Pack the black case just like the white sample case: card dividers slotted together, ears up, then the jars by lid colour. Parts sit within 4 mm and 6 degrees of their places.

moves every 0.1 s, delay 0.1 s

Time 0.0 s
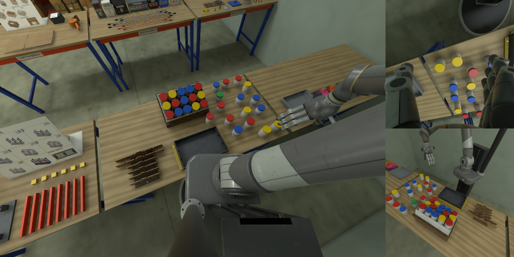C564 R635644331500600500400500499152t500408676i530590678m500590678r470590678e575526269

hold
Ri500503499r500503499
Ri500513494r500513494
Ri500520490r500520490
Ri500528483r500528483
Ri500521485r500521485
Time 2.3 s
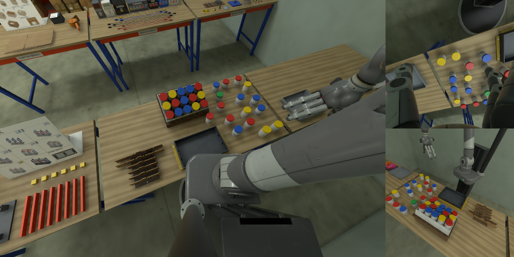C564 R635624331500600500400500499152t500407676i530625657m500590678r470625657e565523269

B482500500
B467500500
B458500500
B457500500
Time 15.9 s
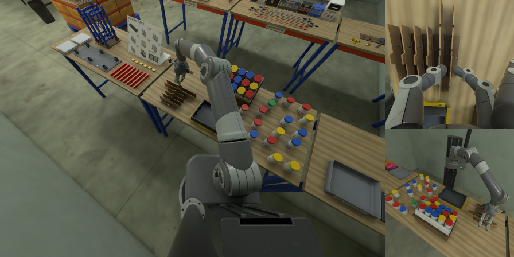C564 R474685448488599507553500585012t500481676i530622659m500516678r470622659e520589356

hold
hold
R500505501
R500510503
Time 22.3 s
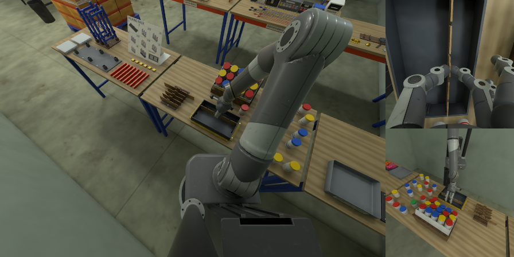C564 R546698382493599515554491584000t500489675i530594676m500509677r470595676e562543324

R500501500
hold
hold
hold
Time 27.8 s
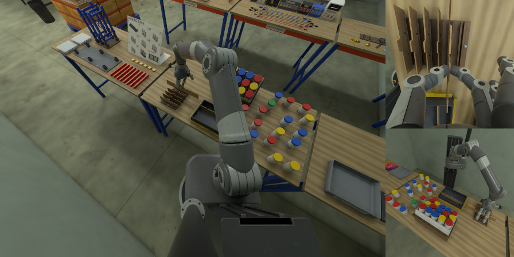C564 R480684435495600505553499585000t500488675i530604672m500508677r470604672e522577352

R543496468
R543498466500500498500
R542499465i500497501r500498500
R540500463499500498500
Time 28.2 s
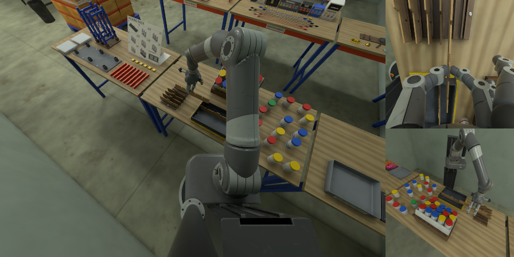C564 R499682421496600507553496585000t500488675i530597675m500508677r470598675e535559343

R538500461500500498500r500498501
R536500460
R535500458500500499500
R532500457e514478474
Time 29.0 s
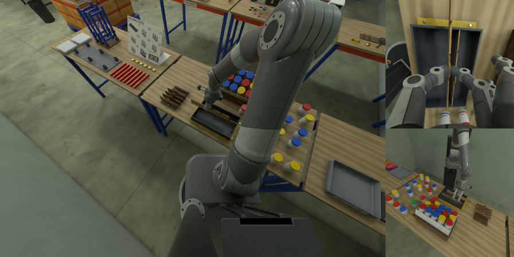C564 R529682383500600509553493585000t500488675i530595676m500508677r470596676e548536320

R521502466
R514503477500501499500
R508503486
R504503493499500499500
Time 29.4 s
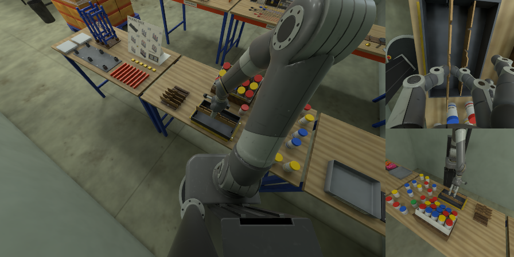C564 R537683370501600509553492584000t500488675i530595676m500508677r470596676e550531311

R502502498
R501501500
hold
R500500499
hold
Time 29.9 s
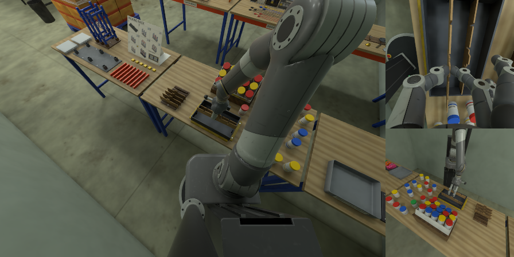C564 R538683368502600508553492584000t500488675i530595676m500508677r470596676e550531311

hold
R499502501501500500500
R498504502
R497506502
R497508502
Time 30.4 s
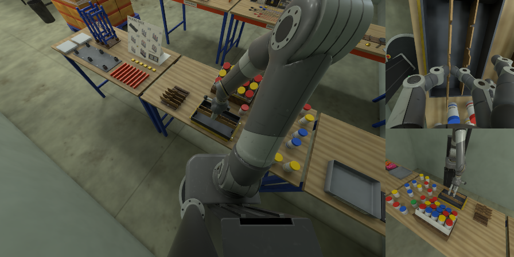C564 R538684369502600509553491584000t500488675i530595676m500508677r470596676e549532312

R497509502
R497508502
R499508501501500500500
R500507500501501501500
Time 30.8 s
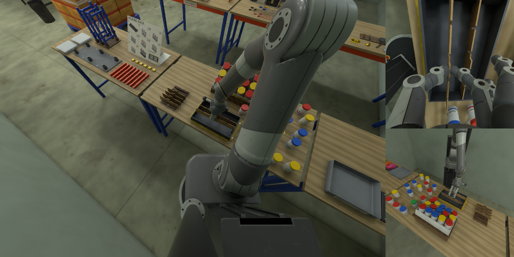C564 R536688369502600509553492584000t500488675i530595676m500508677r470596676e548534315

R500508499502500502500
R501509499502499503500
R500512500
R499514501
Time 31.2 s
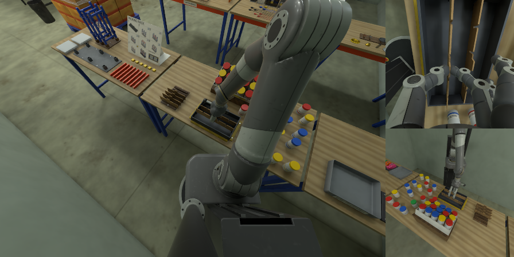C564 R537692369499599511553491584000t500488675i530595676m500508677r470596676e550535318

R498513501
R499510500
R500505500
R500504500
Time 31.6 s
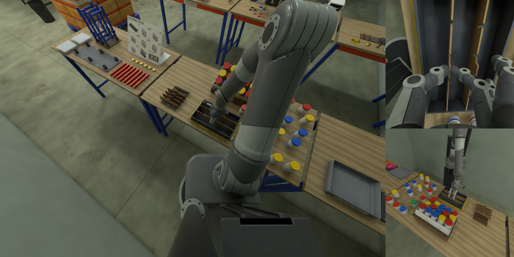C564 R537697369498599511553491584000t500488675i530595676m500508677r470596676e549538322

hold
hold
hold
R500501500500501500500t500509496m500484493
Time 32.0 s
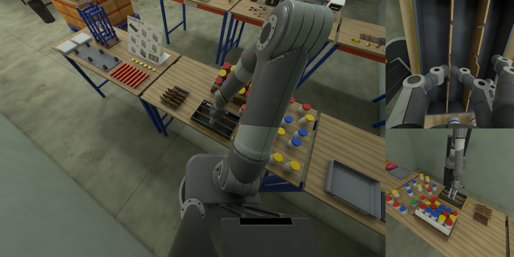C564 R537698369498599511553491584000t500488675i530595676m500508677r470596676e548539323

R500502499t500501500m500498500
R500501499500500500500t500499500m500501500
R500500500t500497500m500502500
R499495501t500496500m500503499
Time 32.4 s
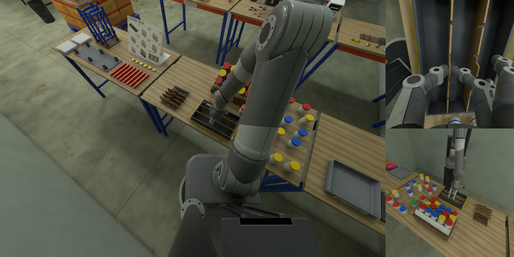C564 R537698369499599512554491584000t500487675i530595676m500510678r470596676e548539323

R497489503t500496500
R488483511499500500500m500502500
R478481521i500514493m500503500r500514492
R469485529498500500500i500520489m500503500r500517490
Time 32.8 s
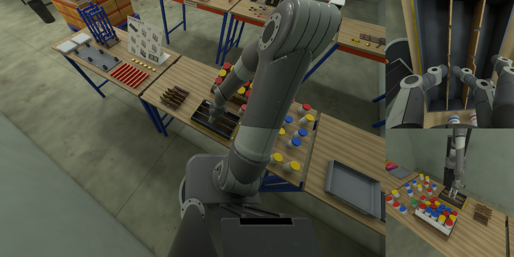C564 R534693371498599511554491584006t500483675i530595676m500513677r470596676e548537320

R464490533t500499501i500520488m500503501r500516490e490509515
R463495536498500500500i500516489r500516489e488513519
R462498536i500511491r500513490e485517521
R462499535499500500500t500499500i500507494e484518522
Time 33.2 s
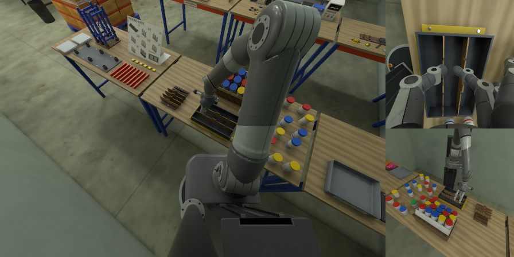C564 R519689385499600508554494584011t500482676i530617663m500516678r470615665e543540325

R462498535499500500500r500503497e483519522
R462499535499499500500r500505496e482522522
R462500535499499500500i500501499e482524521
R462499535499500500500r500503497e480525521
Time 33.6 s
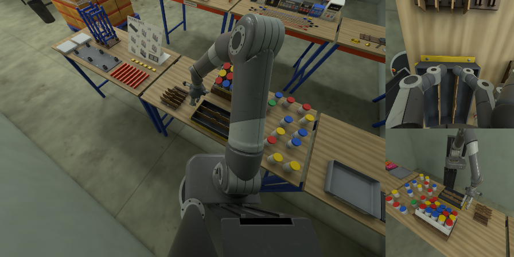C564 R502688401499600505553496584012t500481676i530624658m500517678r470622660e536549335

R463499535499500500500e479527520
R463499535e478530519
R463500535500500500500
R462501534499500500500
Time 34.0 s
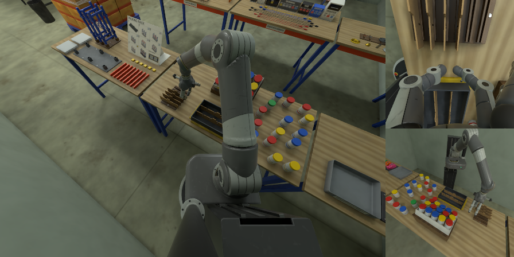C564 R485688417500600503553498584012t500481676i530624657m500517678r470624657e526562345

R464502533
R470503529500500500500
R476503523500500500500
R484503515500500500500
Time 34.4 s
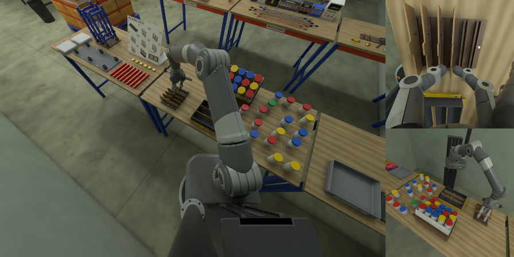C564 R470688431500600500554500584012t500481676i530624657m500517678r470624657e514580352

R491503509
R497503505
R499502502
R500501501
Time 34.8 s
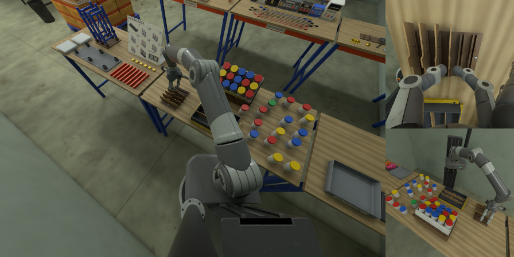C564 R465690436500600500554500584012t500481676i530624657m500517678r470624657e509589354

R500500500
hold
hold
R500504500
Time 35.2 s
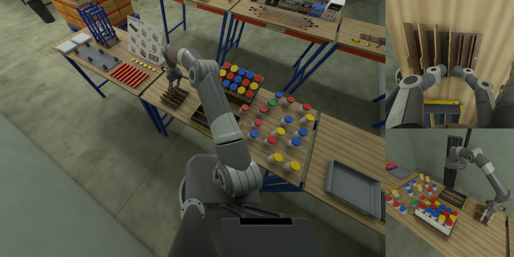C564 R465690436500600500554500584012t500481676i530624657m500517678r470624657e509589354

R500508500
R500510500499500501500
R500511500t500504500m500495500
R500511500500500500500t500505500m500494500
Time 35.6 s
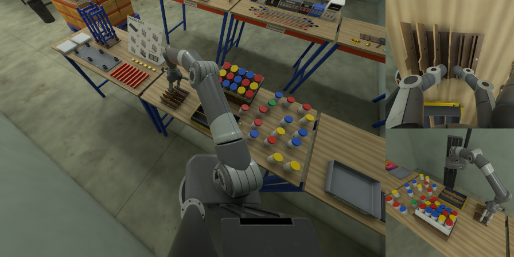C564 R465693436500600500554500584012t500481676i530624657m500517678r470624657e509591354

R500508500t500505500m500494500
R500504500t500505500m500494500
Rt500505500m500495500
Rt500503499m500494498
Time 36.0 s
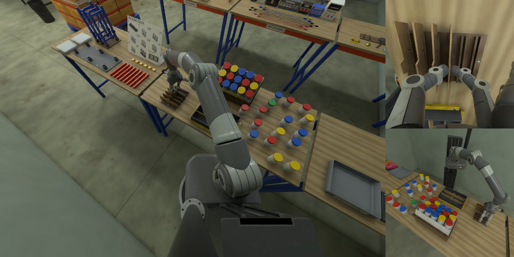C564 R465697436500600500554500584001t500486676i530624657m500511679r470624657e509593355

Rt500509495i500495505m500484491r500495505
Rt500516492i500493506m500474485r500493506
Rt500518491i500493506m500472484r500493506
R500499500i500492506r500492506
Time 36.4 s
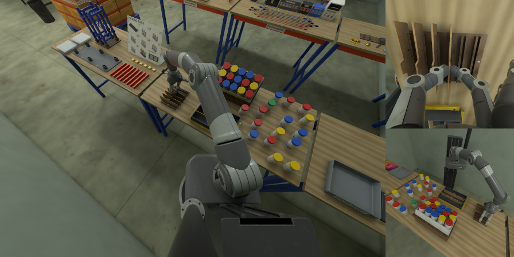C564 R465697436500600500554500584000t500488675i530621660m500509678r470621660e509593355

R500493500i500492506r500492506
R501486499i500492506r500492506
R506477495i500492505r500492505
R512470491500501500500i500492505r500492505
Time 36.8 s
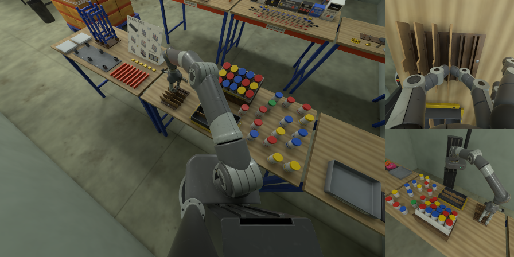C564 R465694436500600500554500584000t500488675i530612668m500508678r470612667e509591354

R518471487500507500500
R522478483500513499500i500494504r500493504
R526485480500516499500e518465489
R530489477499517499500
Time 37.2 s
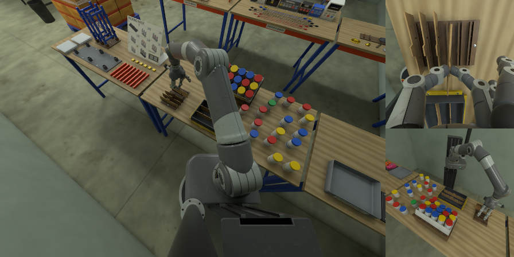C564 R472682430500600501562499578000t500488675i530604673m500508678r470603673e515574350

R535493473499517498500i500500499r500497501
R538496471499517498500
R538498470499517499500i500500499r500498501
R538499471500517499500i500496502r500497501
